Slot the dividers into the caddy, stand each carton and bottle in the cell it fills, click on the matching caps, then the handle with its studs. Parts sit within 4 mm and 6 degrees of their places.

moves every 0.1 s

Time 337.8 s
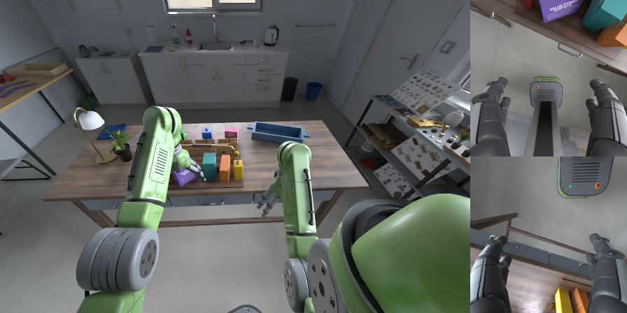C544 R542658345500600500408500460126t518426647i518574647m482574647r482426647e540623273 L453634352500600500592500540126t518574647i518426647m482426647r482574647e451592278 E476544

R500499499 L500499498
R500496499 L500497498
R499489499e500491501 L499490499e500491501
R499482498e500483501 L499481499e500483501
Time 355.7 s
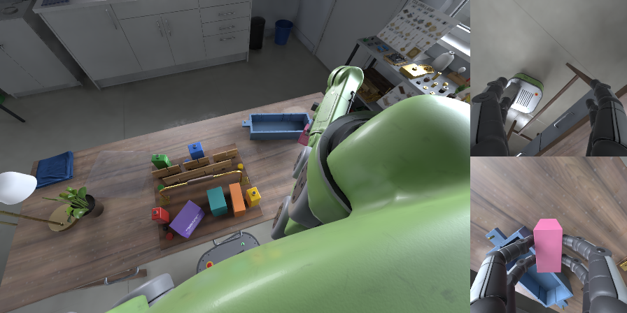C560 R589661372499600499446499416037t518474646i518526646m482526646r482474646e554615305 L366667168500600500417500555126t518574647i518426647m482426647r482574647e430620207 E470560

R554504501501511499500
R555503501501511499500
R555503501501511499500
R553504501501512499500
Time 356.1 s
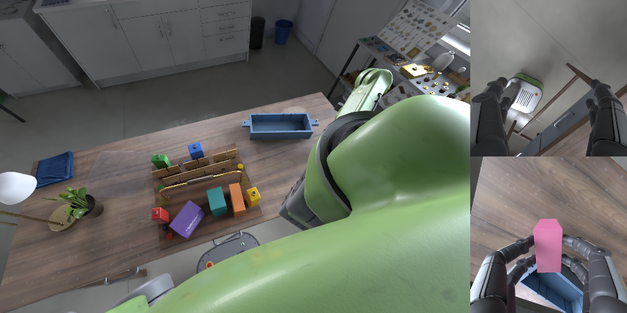C560 R612664372499600499432499426037t518474646i518526646m482526646r482474646e566613311 L366667168500600500417500555126t518574647i518426647m482426647r482574647e429620207 E470560

R552505501501511499500
R545508501501509499500
R535513501501508499500
R521516501
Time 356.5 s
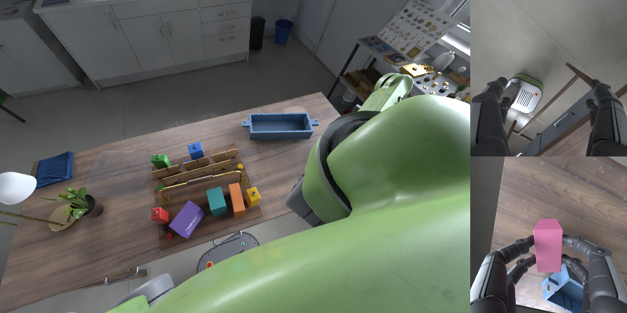C560 R630669373498600500423498436037t518474646i518526646m482526646r482474646e578610316 L366667168500600500417500555126t518574647i518426647m482426647r482574647e429620207 E470560

R510516500501502498500
R502509500
hold
R498498500500500500500
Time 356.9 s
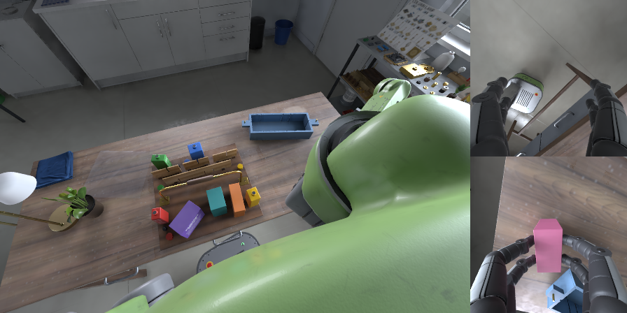C560 R632673373500600500423500437037t518474646i518526646m482526646r482474646e580611316 L366667168500600500417500555126t518574647i518426647m482426647r482574647e429620207 E470560

R499499499500500500500
hold
R499501499
R498504499
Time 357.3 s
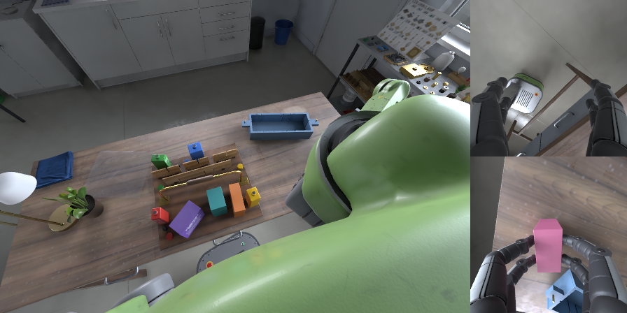C560 R631674373500600500423500437037t518474646i518526646m482526646r482474646e579611316 L366667168500600500417500555126t518574647i518426647m482426647r482574647e429620207 E470560

R498505498500501500500
R499504498
R499502498
hold
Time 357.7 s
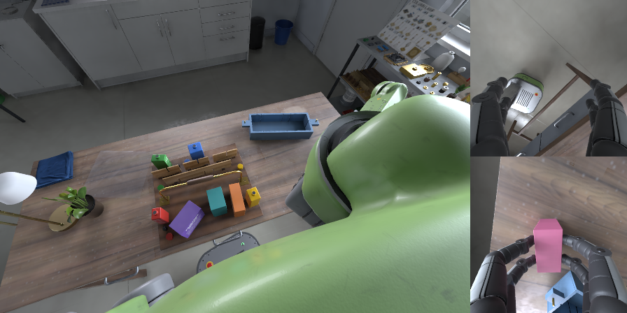C560 R631675373500600500422500437037t518474646i518526646m482526646r482474646e579612316 L366667168500600500417500555126t518574647i518426647m482426647r482574647e430620207 E470560

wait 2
R500500499t500504499i500495499m500495499r500505499
Rt500501500i500500501m500500501r500501500
Rt500499500i500501500m500501500r500499500
Rt500498500i500501500m500501500r500498500
Rt500498500i500502500m500502500r500498500
R499500499t500497500i500503500m500503500r500497500
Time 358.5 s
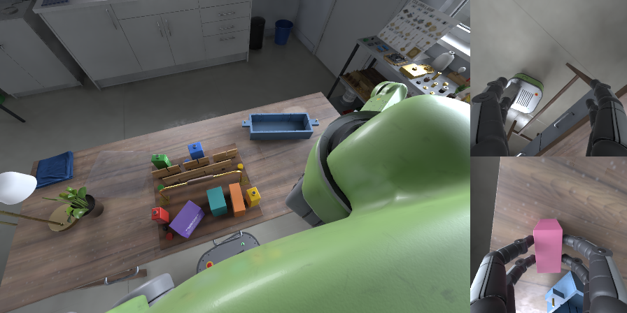C560 R631676373500600500422500437041t518472646i518528646m482528646r482471646e579612316 L366667168500600500417500555126t518574647i518426647m482426647r482574647e430620207 E470560

hold
Rt500497500i500502500m500503500r500497500
Ri500502500
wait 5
R499499499
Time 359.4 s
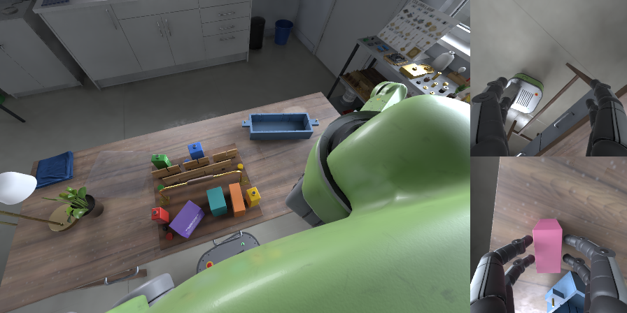C560 R631676373500600500422500437048t518468646i518532646m482532646r482468646e579612316 L366667168500600500417500555126t518574647i518426647m482426647r482574647e429620207 E470560

R498499499
hold
hold
hold
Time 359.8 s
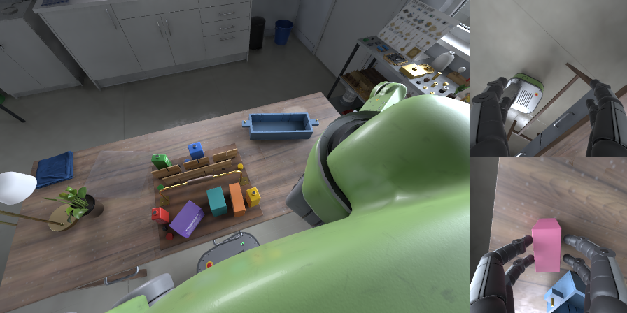C560 R631676373500600500422500437048t518468646i518532646m482532646r482468646e579612316 L366667168500600500417500555126t518574647i518426647m482426647r482574647e430620207 E470560

R500485499t500505500i500495500m500495500r500505500
R499470499t500511500i500489500m500489500r500511500
R496461499500501500500t500512500i500488500m500488500r500511500
R491459499499503500500t500510500i500489500m500489500r500511500
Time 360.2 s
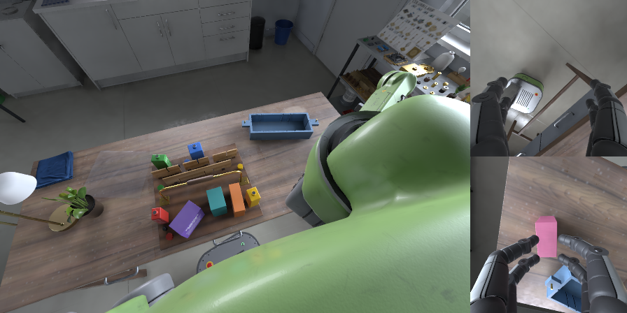C560 R630663372500600500422500438026t518479646i518522647m482522647r482478646e578609315 L366667168500600500417500555126t518574647i518426647m482426647r482574647e429620207 E470560

R480464500499508500500t500503499i500495499m500495499r500505499
R468473501500512500500t500501500i500499500m500499500r500501500
R458485501500515501500i500499500m500499500r500501500
R452494501499518501500t500504500i500494499m500494499r500505499
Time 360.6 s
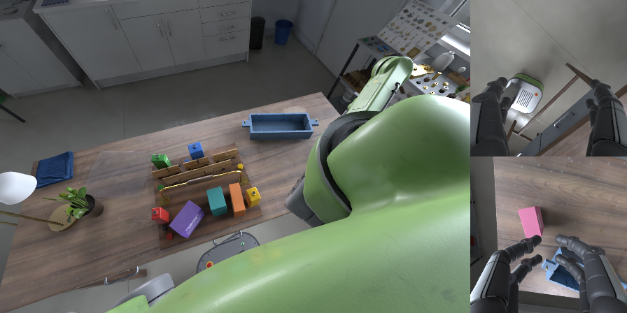C560 R615653373500600501411501454020t518482646i518518646m482518646r482482646e571608314 L366667168500600500417500555126t518574647i518426647m482426647r482574647e430620207 E470560

R450501501499519501500t500501500i500499500m500499500r500501500
R450505501499519501500t500501500i500498500m500498500r500502500
R450507500499519501500t500504498i500494498m500494498r500506498
R450507499500519501500t500501500i500499500m500499500r500500501e475509488 Le500501500
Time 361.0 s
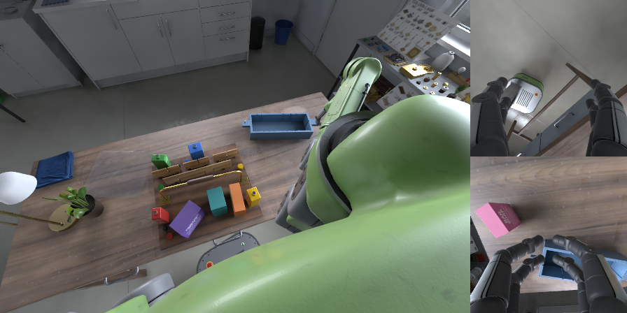C560 R594655374501600500402501480011t518486645i518513645m482513645r482487645e560615310 L366667168500600500417500555126t518574647i518426647m482426647r482574647e430620207 E470560

R450507498500519501500t500499501i500502501m500502501e475508488
R450507497500519501500e477506487 Le500502500
R450508496499519501500e478504486 Le500503500
R450507495499519501500e480504487
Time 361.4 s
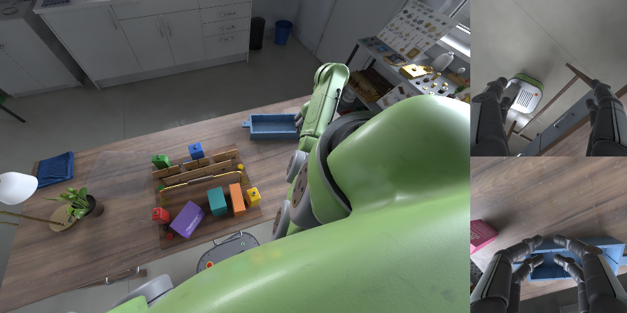C560 R573659373501600500400501509016t518484647i518516646m482516646r482484647e550618304 L366668168500600500417500555126t518574647i518426647m482426647r482574647e430622207 E470560

R451507495500518501500m500501500e481508487
R452507495500518501500e483507487 Le501496500
R452507494500519501500e484508489
R452507493500519501500e485506489 Le500500500
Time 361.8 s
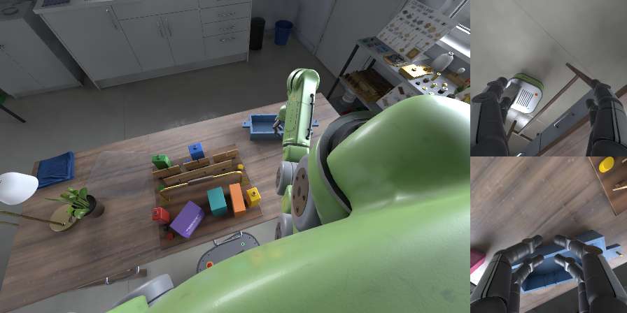C560 R551662371501600500407501536017t518484647i518516646m482516646r482484647e542621299 L366668168500600500417500555126t518574647i518426647m482426647r482574647e430621207 E470560

R451508492500518501500e486507490
R452506492500518501500e487507491
R452507490500518501500e488506491
R453506490500518501500e489504491
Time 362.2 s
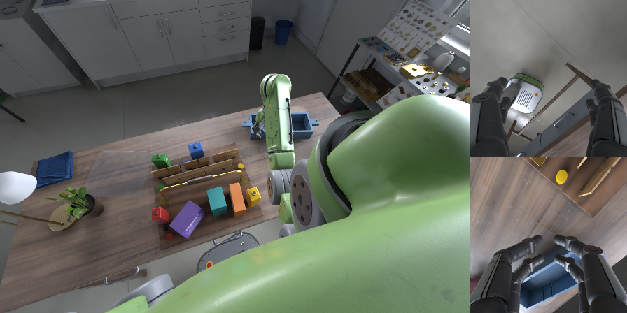C560 R530664367501600500420501560017t518484647i518516646m482516647r482484647e536623294 L366667168500600500417500555126t518574647i518426647m482426647r482574647e430621207 E470560

R453507489500519501500 Le501495500
R453506489500519501500
R453506489500519501500
R453507488500518502500e489506498
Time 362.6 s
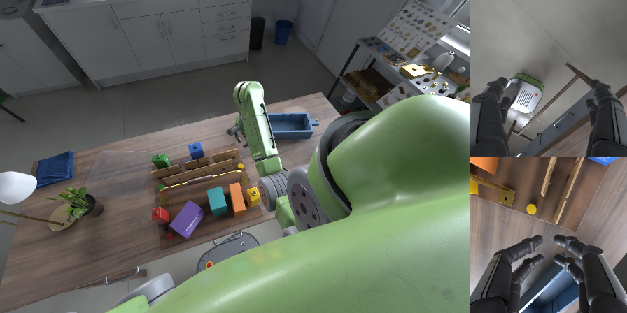C560 R509667363501600500440500580017t518484647i518516646m482516647r482484647e531627292 L366667168500600500417500555126t518574647i518426647m482426647r482574647e430619208 E470560

R454507487500518502500
R456506486500518501500
R460505488500516501500
R466505489500514501500
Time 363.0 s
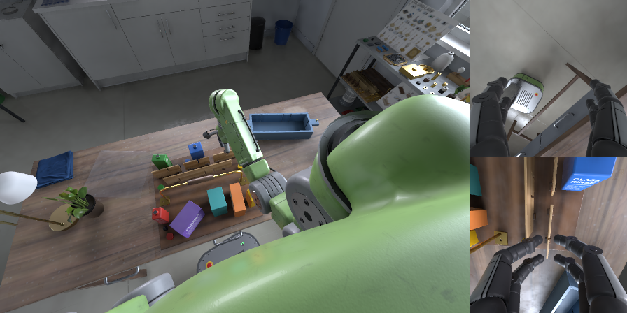C560 R491670358501600500461500592017t518483647i518516647m482517647r482484647e525630293 L366667168500600500417500555126t518574647i518426647m482426647r482574647e430620208 E470560

R476507492500511501500
R486508494500507501500
R494505497
R499501499500501501500
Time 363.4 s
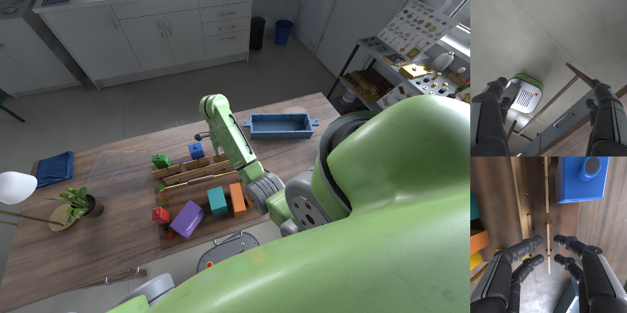C560 R485673356500600500470500595017t518483647i518516647m482517647r482484647e523632293 L366667168500600500417500555126t518574647i518426647m482426647r482574647e430620207 E470560

hold
hold
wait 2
R502500500
R503500500
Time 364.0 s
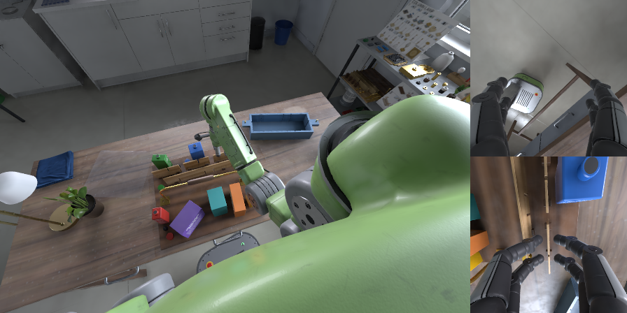C560 R485673356500600500470500595017t518483647i518516647m482517647r482484647e523633293 L366667168500600500417500555126t518574647i518426647m482426647r482574647e430620208 E470560

hold
hold
R501500500
hold
R501504500
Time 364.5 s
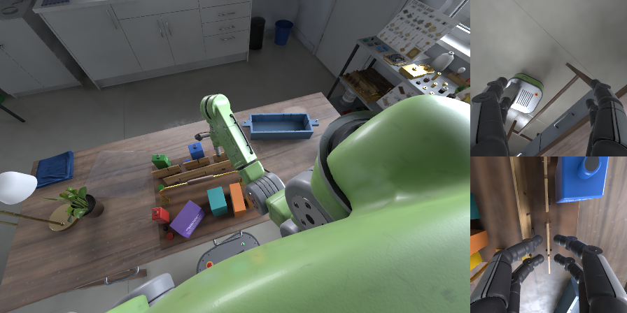C560 R485673356500600500470500595017t518484647i518516647m482517647r482484647e523633293 L366667168500600500417500555126t518574647i518426647m482426647r482574647e430620208 E470560

R501512499500499500500
R501516499
R501516499
R501512500
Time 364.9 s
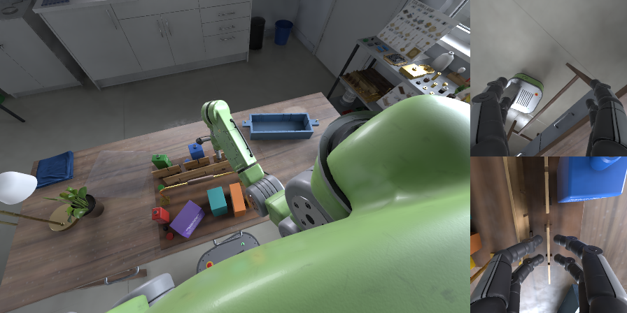C560 R485680356500600500469500595017t518483647i518516647m482517647r482484647e523636292 L366667168500600500417500555126t518574647i518426647m482426647r482574647e430619207 E470560

hold
hold
hold
Rt500505500i500495500m500495500r500505500
hold
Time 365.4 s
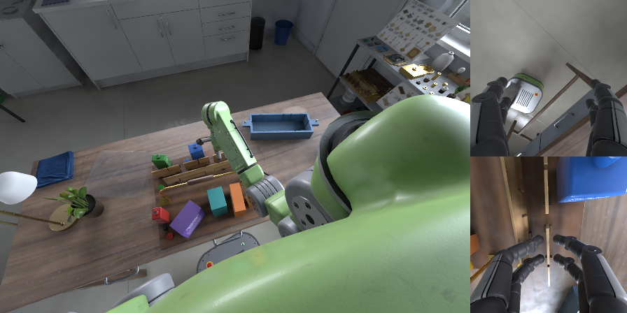C560 R485681356500600500469500595012t518486647i518514647m482514647r482486647e523636292 L366667168500600500417500555126t518574647i518426647m482426647r482574647e430620208 E470560

Rt500505500i500495500m500495500r500505500
Rt500505500i500495500m500495500r500505500
Rt500505500i500495500m500495500r500505500
Rt500505500i500495500m500495500r500506500
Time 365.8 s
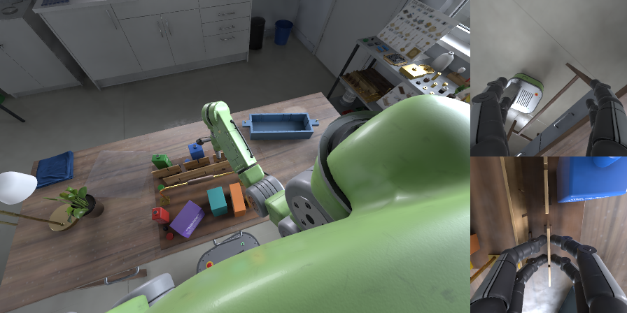C560 R485681356500600500469500595002t518492647i518509647m482509647r482491647e523636292 L366667168500600500417500555126t518574647i518426647m482426647r482574647e430620207 E470560

R501498499t500501500i500499500m500499500r500503500
R501495499t500512494i500482491m500483491r500517491
R501489500t500523486i500467478m500467479r500532478
R501482500t500530479i500458467m500458468r500541467
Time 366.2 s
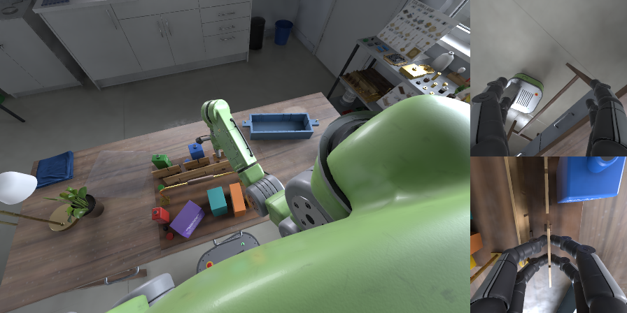C560 R485677356500600500469500595000t518494646i518507646m482508646r482494646e523635292 L366667168500600500417500555126t518574647i518426647m482426647r482574647e430619207 E470560

R501478500i500459468m500459469r500539469
R501478499t500528481i500459469r500539470
R502483499
Re500490500 Le500501500
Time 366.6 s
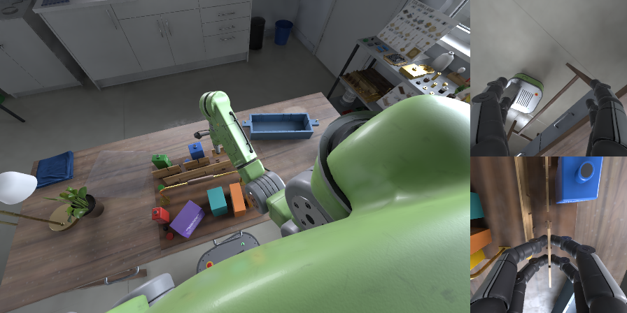C560 R485669356500600500469500595000t518494646i518507646m482507646r482494646e523631293 L366667168500600500417500555126t518574647i518426647m482426647r482574647e430620208 E470560

R501498500
hold
hold
R512495505500496500500
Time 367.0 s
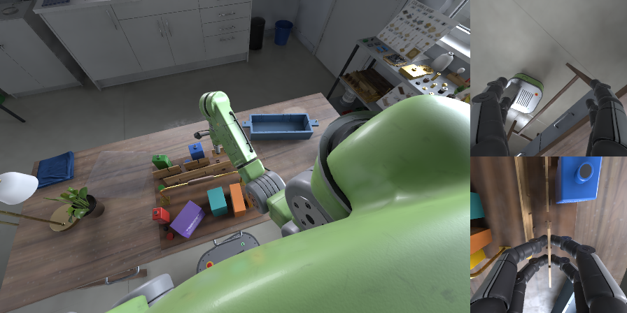C560 R485670356500600500469500595000t518494646i518507646m482507646r482494646e523630293 L366668168500600500417500555126t518574647i518426647m482426647r482574647e430621207 E470560

R524489510500491500500
R534485515500487500500
R541483519501484500500
R545483521501482500500
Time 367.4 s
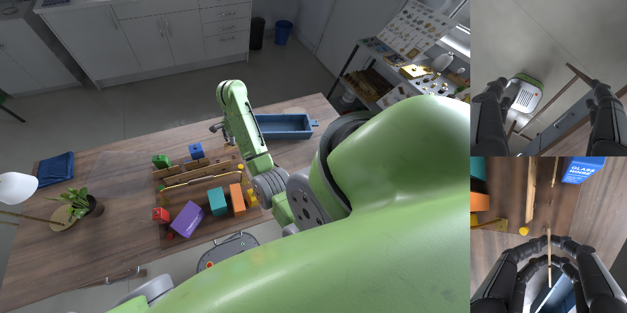C560 R500664363500600501449499586000t518494646i518507646m482507646r482494646e526626294 L366668168500600500417500555126t518574647i518426647m482426647r482574647e430621207 E470560

R545485521500482500500
R545488520500482500500
R545489521501482500500
R545492521501482499500
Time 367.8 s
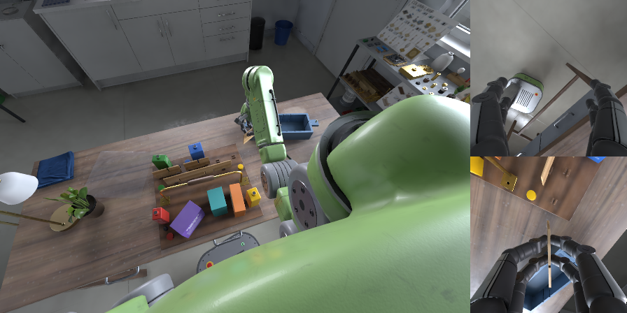C560 R519659372498600501428498570000t518494646i518507646m482507646r482494646e531620299 L366668168500600500417500555126t518574647i518426647m482426647r482574647e430621207 E470560

R545493521501482499500
R545495520501483500500
R545497521501483500500
R545500521501482500500
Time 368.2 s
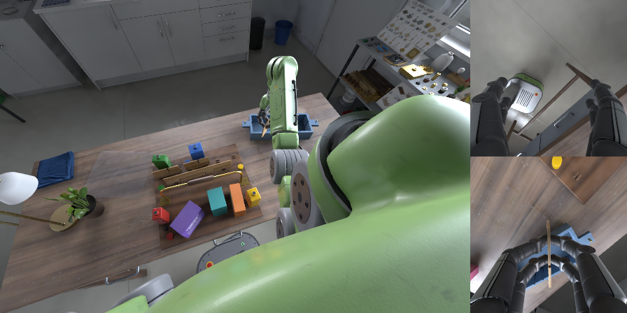C560 R539657381498600501413498548000t518494646i518507646m482507646r482494646e537616306 L366668168500600500417500555126t518574647i518426647m482426647r482574647e430621207 E470560

R545502521501482500500
R545504520501482499500
R544505520501482499500
R543507520501483500500
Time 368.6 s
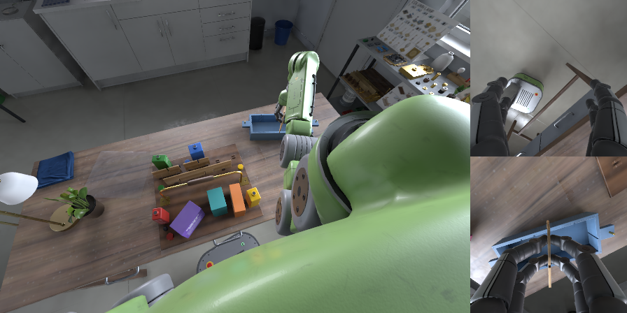C560 R558659390497600500403497523000t518494646i518507646m482507646r482494646e544612315 L366668168500600500417500555126t518574647i518426647m482426647r482574647e430621207 E470560

R543509520501483500500
R538510518501485500500
R532509515501487500500
R523510510501491500500
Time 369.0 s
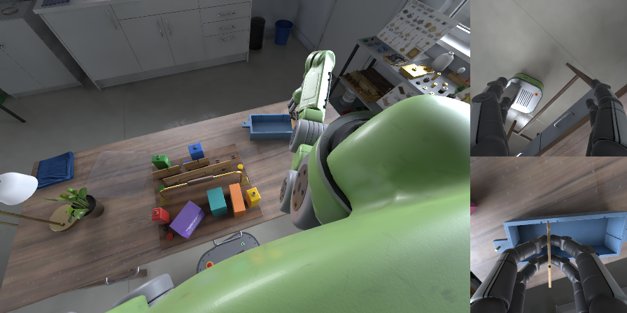C560 R573664397496600499400496502000t518494646i518507646m482507646r482494646e552608323 L366668167500600500417500555126t518574647i518426647m482426647r482574647e430621207 E470560

R514511505501494499500
R505507502501497499500
hold
R499499499
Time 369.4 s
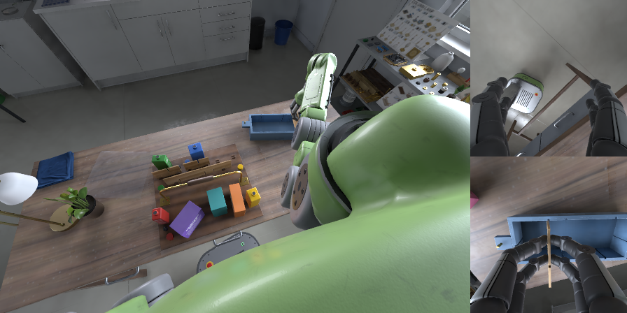C560 R575666399497600500400497498000t518494646i518507646m482507646r482494646e554608326 L366668167500600500417500555126t518574647i518426647m482426647r482574647e430621207 E470560

R500499499501500500500
hold
R500500499
R499501498
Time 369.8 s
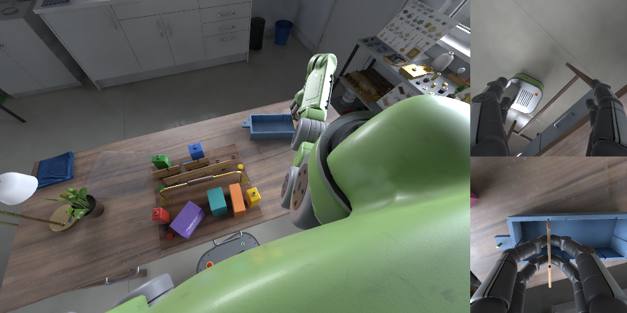C560 R575667399497600500400497498000t518494646i518507646m482507646r482494646e554609325 L366668168500600500417500555126t518574647i518426647m482426647r482574647e430621207 E470560

R499502497
R499502498
R499503498
R500502498
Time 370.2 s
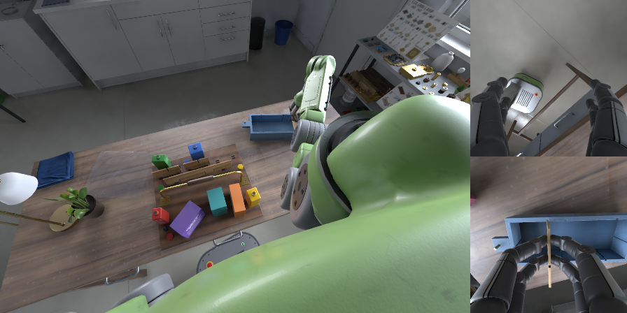C560 R575668398497600500400497498000t518494646i518507646m482507646r482494646e554610325 L366668168500600500417500555126t518574647i518426647m482426647r482574647e430621207 E470560

R501501498
R501500499
R501500500
hold
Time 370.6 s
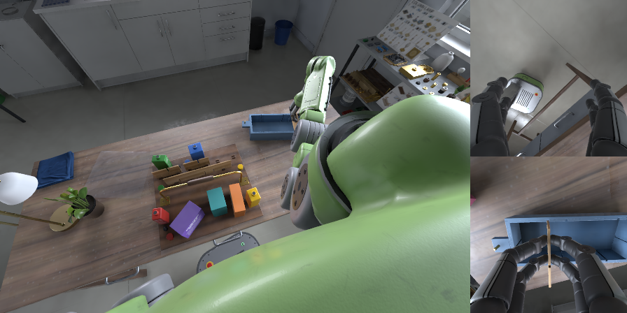C560 R575668398497600500400497498000t518494646i518507646m482507646r482494646e554610325 L366668168500600500417500555126t518574647i518426647m482426647r482574647e430621207 E470560

R500500500
R499500499
R499500499
R500501498
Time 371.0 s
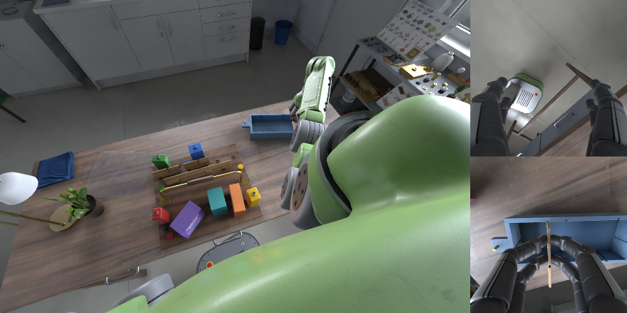C560 R575669398497600500400497498000t518494646i518507646m482507646r482494646e554610325 L366668168500600500417500555126t518574647i518426647m482426647r482574647e430621207 E470560

hold
R501501499
hold
hold
R500500499t500527482i500459467m500460468r500538471
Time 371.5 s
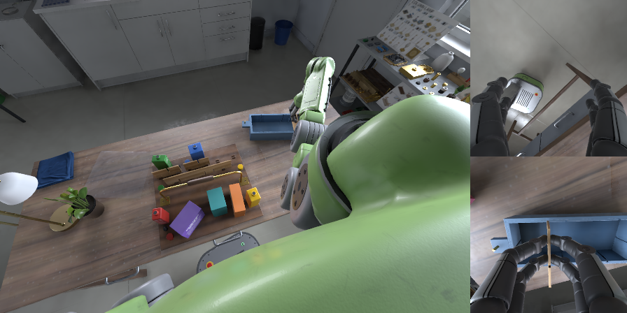C560 R575669398497600500400497498000t518494646i518507646m482507646r482494646e554610325 L366668168500600500417500555126t518574647i518426647m482426647r482574647e430621207 E470560

hold
hold
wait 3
R499499498
hold
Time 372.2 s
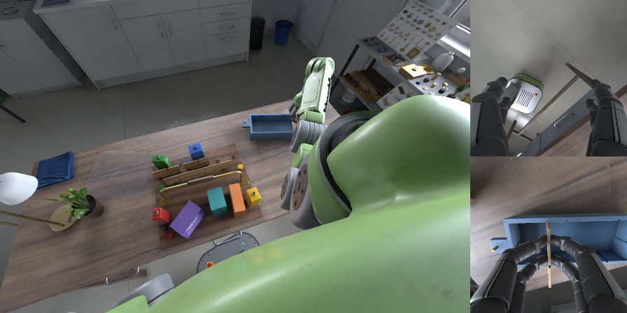C560 R575669398497600500400497498000t518494646i518507646m482507646r482494646e554611324 L366668168500600500417500555126t518574647i518426647m482426647r482574647e430621207 E470560

hold
hold
R500508499
R501517499
R500521499500500501500
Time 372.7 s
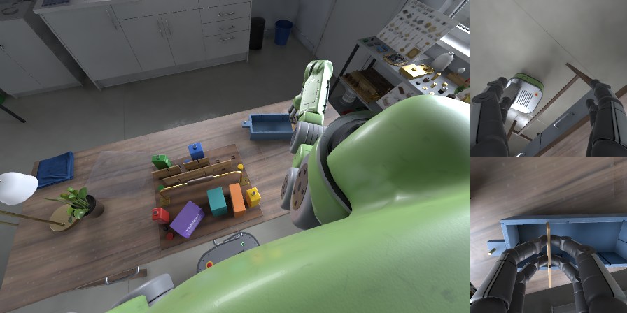C560 R575673398497600500400497498000t519494646i518507646m482507646r482494646e554612325 L366668168500600500417500555126t518574647i518426647m482426647r482574647e430621207 E470560

R500521499
R500518499
R500514499
R500507499
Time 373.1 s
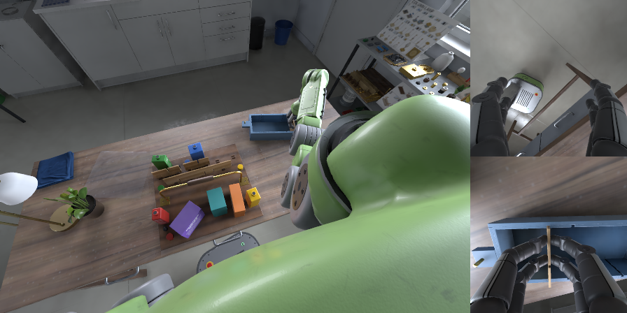C560 R575681398496600500400496498000t519494646i518507646m482507645r482494646e554615325 L366668168500600500417500555126t518574647i518426647m482426647r482574647e430621207 E470560

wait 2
Rt500515492i500477487m500477487r500522488
Rt500501500i500499500m500499500r500501500
Rt500499500i500501500m500501500r500499500
Rt500499500i500501500m500501500r500499500
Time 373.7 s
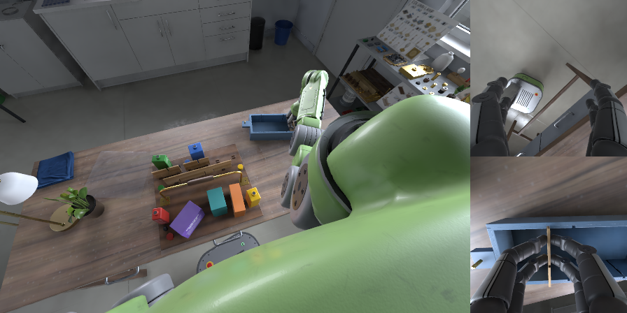C560 R575682398496600500400496498001t519492646i518509646m482509646r482492647e554615325 L366668168500600500417500555126t518574647i518426647m482426647r482574647e430621207 E470560

Rt500499499i500501499m500501499r500499499
Rt500498499i500502499m500502499r500499499
Rt500497500i500503500m500503500r500497500
Rt500497500r500497500
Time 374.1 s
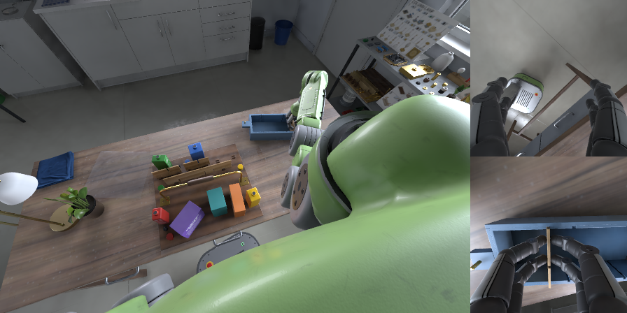C560 R575682398496600500400496498006t518490646i518511646m482511646r482490646e554616324 L366668168500600500417500555126t518574647i518426647m482426647r482574647e430621207 E470560

Rr500497500
Ri500501500r500498500
Rt500499501m500501501
Rt500499501i500501501m500502501r500499501
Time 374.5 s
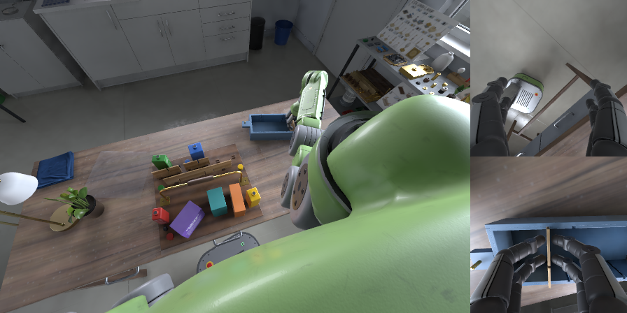C560 R575682398496600500400496498011t519487647i518513647m482514647r482486647e554616325 L366668168500600500417500555126t518574647i518426647m482426647r482574647e430621207 E470560

Rt500499501
Rt500499500
hold
R500492499t500495500i500505500m500505500r500495500
R500479499t500490500i500511500m500510500r500489500
R492471496500499500500t500485500i500515500m500515500r500485500
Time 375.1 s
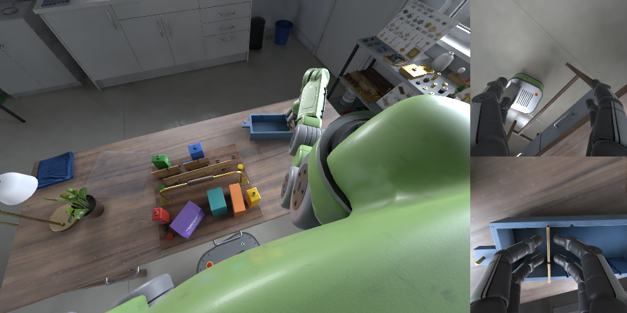C560 R575678398496600500400496498021t518481647i518518647m482518647r482482647e554614324 L366668167500600500417500555126t518574647i518426647m482426647r482574647e430621207 E470560

R479470491500498500500t500483500i500518500m500517500r500483500
R466474487499497500500t500483500i500518500m500518500r500482500
R457479484499497500500t500484500i500517500m500517500r500483500
R451484482499496500500
